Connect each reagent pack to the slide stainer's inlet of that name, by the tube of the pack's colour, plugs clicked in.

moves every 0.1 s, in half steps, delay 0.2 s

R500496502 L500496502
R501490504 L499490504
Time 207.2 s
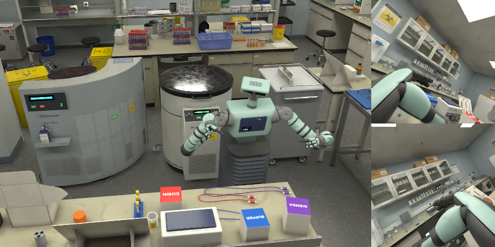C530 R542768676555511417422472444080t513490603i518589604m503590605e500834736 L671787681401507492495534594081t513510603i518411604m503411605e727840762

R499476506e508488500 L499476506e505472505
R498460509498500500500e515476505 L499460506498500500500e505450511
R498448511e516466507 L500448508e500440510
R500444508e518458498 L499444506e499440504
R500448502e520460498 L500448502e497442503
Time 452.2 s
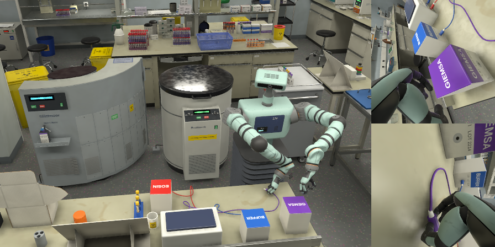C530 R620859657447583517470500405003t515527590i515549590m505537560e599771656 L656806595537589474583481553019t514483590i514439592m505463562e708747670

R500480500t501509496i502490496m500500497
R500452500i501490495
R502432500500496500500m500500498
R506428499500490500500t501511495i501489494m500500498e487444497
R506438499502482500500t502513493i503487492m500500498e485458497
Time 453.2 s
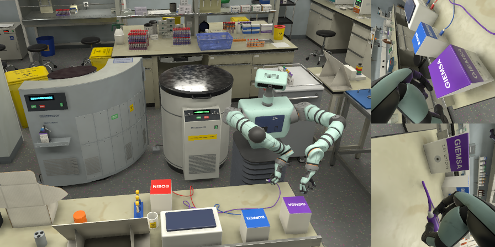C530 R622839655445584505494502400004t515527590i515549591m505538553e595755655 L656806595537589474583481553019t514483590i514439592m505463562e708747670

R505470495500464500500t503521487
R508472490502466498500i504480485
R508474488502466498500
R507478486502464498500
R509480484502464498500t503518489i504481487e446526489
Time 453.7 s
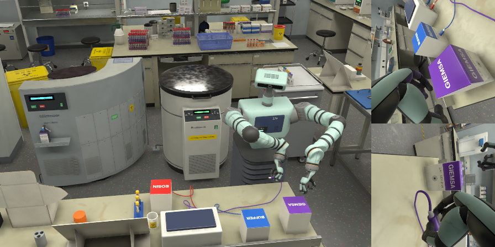C530 R624831652448585488527503404003t514528589i516549591m505538553e585752652 L656806595537589474583481553019t514483590i514439592m505463562e708747670

R510482481502466498500t503519488i504481486e440532489
R510484479502466498500t503520488i504480485
R510486479502464498500
R509488477502464498500
R511490477502466498500
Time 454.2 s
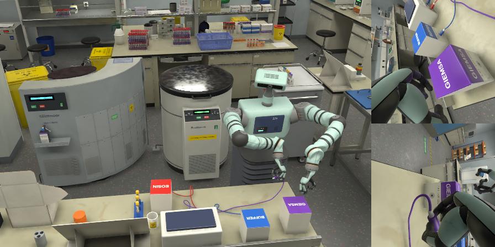C530 R627826646456586473558504419003t514528589i516549591m505538553e571758650 L656806595537589474583481553019t514483590i514439592m505463562e708747670

R511492477501466496500
R511496477499464496500
R509498477502464498500
R509500475502464498500
R511500475502464498500
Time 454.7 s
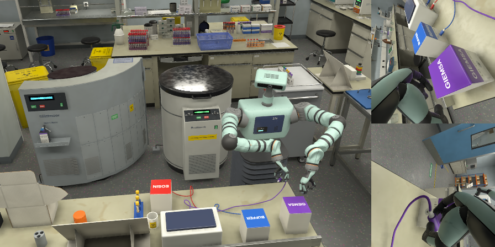C530 R631825639469587462582504442003t514528589i516549591m505538553e558763650 L656806595537589474583481553019t514483590i514439592m505463562e708747670

R511502475502464498500
R511504475501464496500
R509506477501464496500
R509506475502464498500
R511506475502464498500
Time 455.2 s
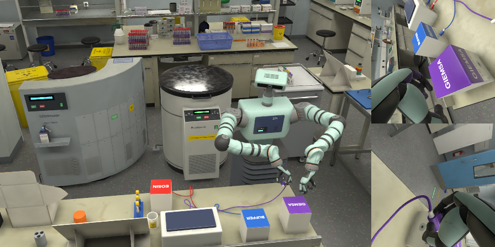C530 R634826631485588455596502473003t514528589i516549591m505538553e548766652 L656806595537589474583481553019t514483590i514439592m505463562e708747670

R511508475502466498500
R512510473502470498500
R515512468502478498500
R517514465
R513510475
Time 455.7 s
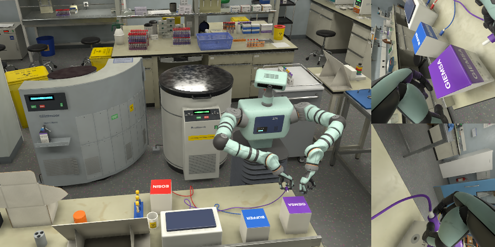C530 R638829623501589454600501504003t514528589i516549591m505538553e546764652 L656806595537589474583481553019t514483590i514439592m505463562e708747670

R506504490
Rt505518489i504481486
Rt504514493i503484490m500501499
Rt503510495i502488493m500501498
Rt502508497i502490495m500500499
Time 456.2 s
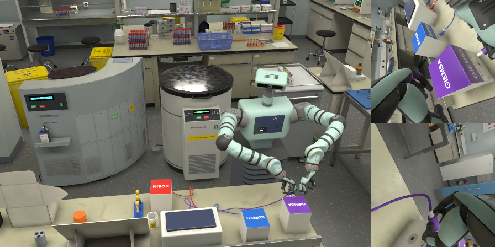C530 R640832618502589455600500506003t515528589i516549591m505538553e550765651 L656806595537589474583481553019t514483590i514439592m505463562e708747670

Rt501509496
R503496503
hold
hold
hold
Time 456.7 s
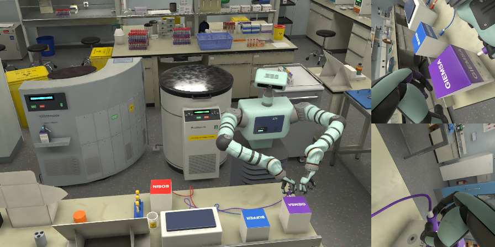C530 R641832618502589455600500506005t516526590i516549591m505538552e550765651 L656806595537589474583481553019t514483590i514439592m505463562e708747670

R498522500498496498500 L483516489500502498500
R497548497496494499500 L466536477
R494558493494492499500 L459546470498500498500
R494556491494492499500 L459544472
R498548490496494499500 L469542480
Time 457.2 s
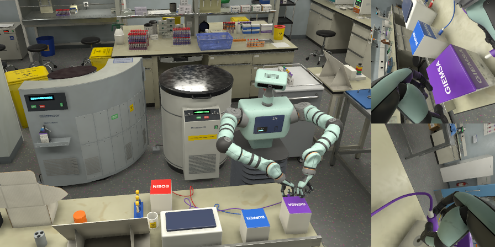C530 R640839617504588453600500509004t516526590i516549591m505538552e551769651 L652811591537589474583480552019t514483590i514439592m505463562e703751668

R499536488 L481538490
R501520485498498500500 L491530498
R503508485 L498522502
R502502491 L501514504
hold
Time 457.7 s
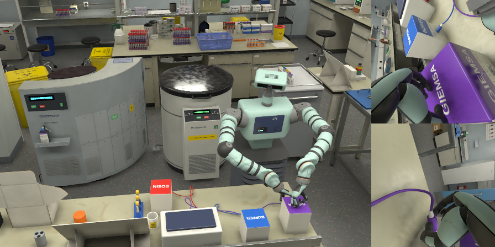C530 R640849613507587451599500514004t516526590i516549591m505538552e553776651 L645821586538589473583481553019t514483590i514440591m505463562e693760665

hold
Li499498502
hold
Li499497503
R500496500 Li499496503
R499496496
R501498494e510488498 Li499496503
R501498494e512488497
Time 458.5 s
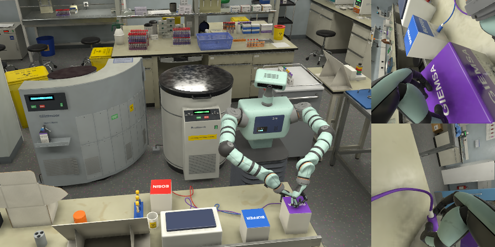C530 R640850612507587451599500514004t516526590i516549591m505538552e554776651 L645821586537589472583483553019t514483590i514440590m505463562e693761665

R501496494e510490498 Li499495504
R498498492e508492498
R499498494e506494499
Re504496499 Li499494504
Rm500500501
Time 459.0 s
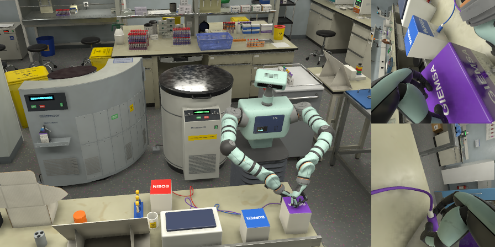C530 R640850610507587451599500514004t516526590i516549591m505538552e556774651 L645821586536589472583483553019t514483590i514440591m505463562e693761665

R500498500t501511496i501489494
Rt501510496i501490494
R500500500500498500500 L501516504
R501500496500494500500t502511495 L501518504i499493503
R501498487500492500500t501510496e520482496 L503520503i499493504
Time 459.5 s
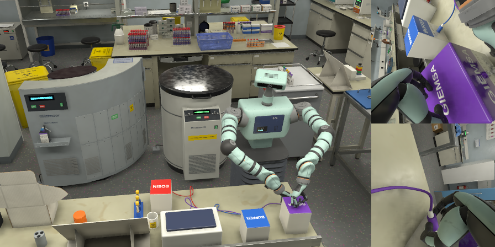C530 R640850610507587451599500514004t516526590i517549591m505538553e557773650 L645821586537589472583483553019t514483590i514440591m505463562e693761665

R501498485500492500500t501511496e496522501
R499500486500490500500t500513494i501488492e481546506 L500520502i499493504
R497498486500490500500t500516493i501486491e485538507 Li499493504
R498498484500490500500t500518491i502484490e495528505
R498498480500490500500t500519490i503482488e497528505 Li499492504
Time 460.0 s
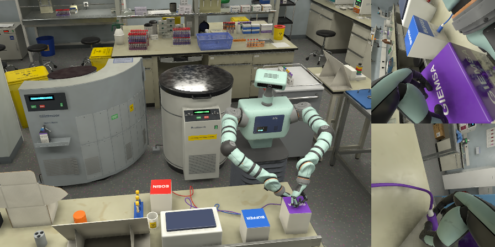C530 R640850608511587451598500522004t518527590i516549590m505538553e557776650 L645821586536589472583483554019t514483590i514439591m505463562e693761665

R498498480500492498500t500520488i504480486e497524505
Re498514502
Rt499519489 L500520502
hold
hold
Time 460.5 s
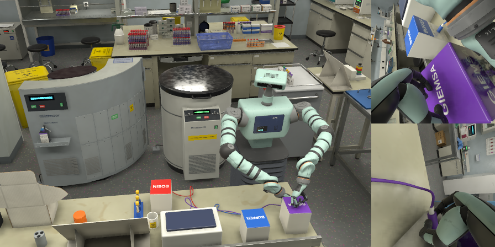C530 R641850606514587452596500529002t520528589i516549590m505538553e556781651 L645821587536589472583483553019t514483590i514439591m505463562e693761665

R498498492500508500500
R497498497500516500500 Li499492504
R498498500500518500500e513462493 Li499492505
R499496504502514500500
R499496504502508500500e509482496 Li499491505
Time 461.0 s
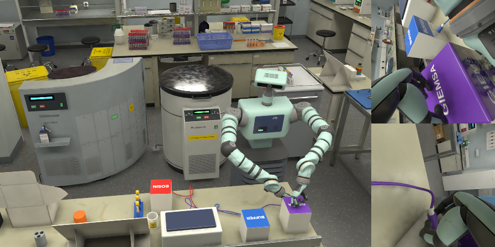C530 R641850606511586450598500522003t519528589i515549591m505538553e557777651 L645821587536589472583483553019t514483590i514439591m505463562e693761665

Re506484499
hold
Rt500520488i505480484 Li499489505
Rt500515492i504484489 L503514505
Rt500506497i501494497 L509486514502500498500i499488505
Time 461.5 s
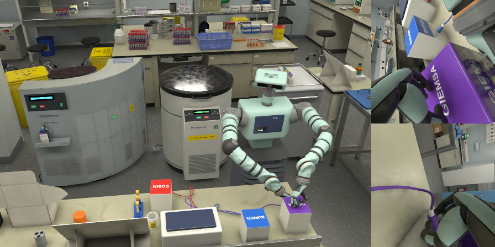C530 R640850607508587451599500517003t517528590i515549591m505538553e559772650 L645821586536589472583483553019t514483590i514440591m505463562e693761665

Rt501500500i500500501 L518452527500500500500e535454509
R500496500t501499499i500501500 L526426535i500495501
Rt500498500i500502500 L530418543500500498500i500506497
Rt499498500i500502499 L530420544i501509496
R500492508t498495500i499506499m500500501 L530424543
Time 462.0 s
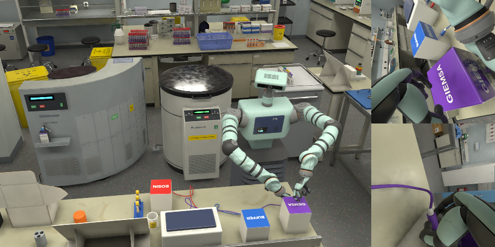C530 R640850606508587451599500517006t518526590i515551592m505538553e559772650 L649810592536589471583484553024t514483590i513429595m505463562e701752667

R496472517t497490500i499511500m500499505 L527432537
R490448527t497493500i499508500 L521440532
R475432526m500500505 L518448527i500501500
R460422521m500500505 L515458523
R448420516 L507476515
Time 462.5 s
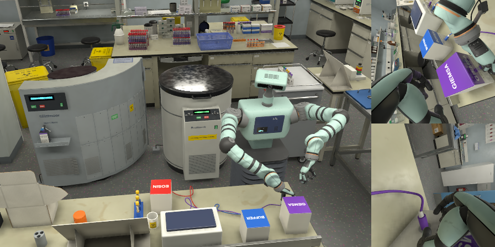C530 R639842609508586450599500516019t515517590i514561591m505537557e555769650 L657792601536589471583484553020t513483590i514438592m505463562e712739675

R443422509m500499503
R445422502
R452422496m500500501
R460428495
R470438494
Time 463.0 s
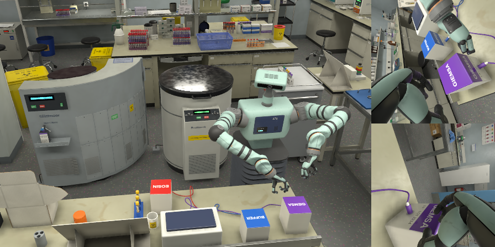C530 R624820611508586450599500516019t514517590i514562591m505536562e540752656 L658789603536589472583483553019t513483590i514438592m505463562e715737677

R478452495
R485466497
R492482500
hold
hold
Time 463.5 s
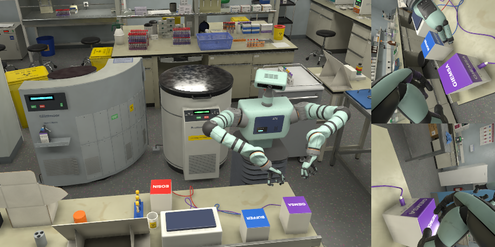C530 R618807609508587451599500517019t514517590i514562591m505537562e532748661 L658789603536589472583483553019t513483590i514438592m505463562e715737677

hold
hold
hold
hold
hold
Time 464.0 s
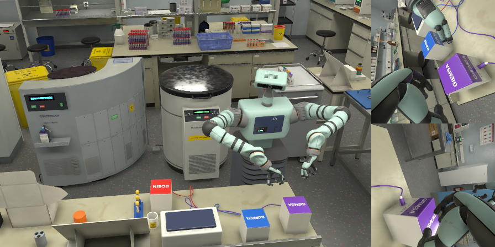C530 R617807609508587451599500517019t514517590i514562591m505537562e532748661 L658789603536589472583483553019t513483590i514438592m505463562e715737677

hold
hold
hold
hold
hold
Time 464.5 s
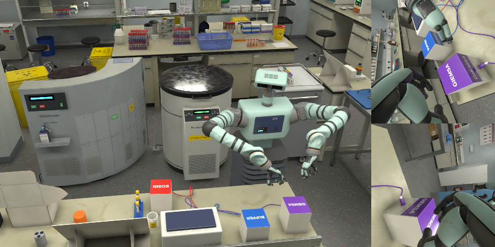C530 R617807609508587451599500517019t514517590i514562591m505537562e532748661 L658789603536589472583483553019t513483590i514438592m505463562e715737677

done
